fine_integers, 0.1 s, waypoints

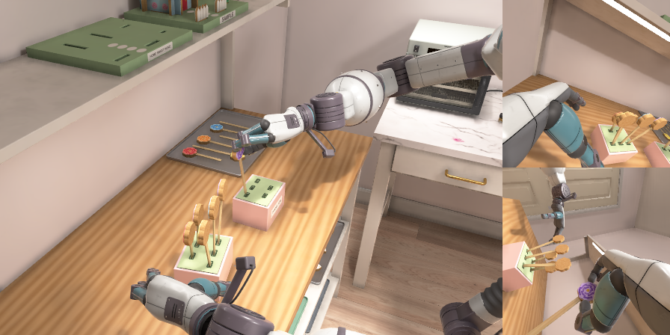R 743 -61 238, 87 9 -49, 23 80 56, 24, tips 24 26 133, 25 90 135, 8 52 83. L 778 296 162, -2 -82 -57, -100 2 0, 119, tips 21 14 152, 30 -130 154, 6 -130 154. Base. Camera 622 886 786, 7 -85 -53, -99 -11 3
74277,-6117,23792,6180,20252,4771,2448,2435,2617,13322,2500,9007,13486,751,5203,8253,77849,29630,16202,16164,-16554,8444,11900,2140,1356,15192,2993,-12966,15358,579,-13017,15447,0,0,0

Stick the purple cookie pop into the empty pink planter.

74109,-6165,23167,6279,20180,4868,1018,2508,3076,13201,2554,8487,13384,746,5233,8314,77916,29597,16275,16104,-16576,8443,11900,2134,1348,15195,2995,-12954,15362,579,-13005,15450,17,8,4
